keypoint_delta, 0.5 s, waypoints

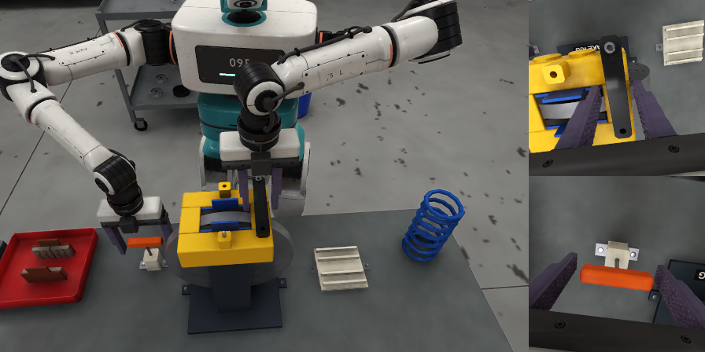R -292 769 483, 0 100 0, 100 0 7, 108. L -8 548 445, 0 100 0, 100 0 8, 44. Base. Camera 1641, 0 73 69, 100 0 0

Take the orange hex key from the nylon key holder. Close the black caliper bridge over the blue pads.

R500500500540500503460500498 L500499500461501497540501504 B500500500
